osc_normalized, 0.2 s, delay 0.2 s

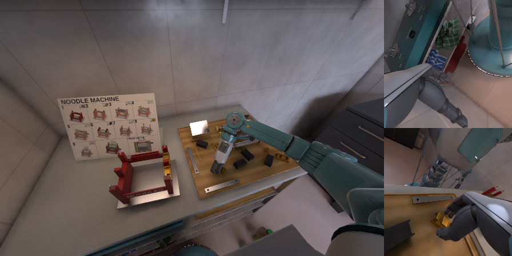R 399 -234 834, 0 0 -100, -59 81 0, 39, tips 15 20 124, 21 74 125, 4 74 125. L 25 337 610, -38 27 -89, -88 21 43, 96, tips 15 12 123, 21 -106 124, 4 -106 125. Base. Head -17 43. Camera 150 -25 1360, 69 -22 -69, -30 -95 0

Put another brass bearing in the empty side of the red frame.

[0.000, 0.003, -0.002, 0.000, 0.000, 0.000, 0.21, 0.000, 0.010, 0.002, 0.000, 0.000, 0.000, 0.000, -0.006, 0.000, 0.000, 0.000, 0.000, 0.000, 0.000, 0.000, -1.00, 0.000, 0.000, 0.000, 0.000, 0.000, 0.000, 0.000, 0.000, 0.000, 0.000, 0.000, 0.000, 0.000, 0.000]
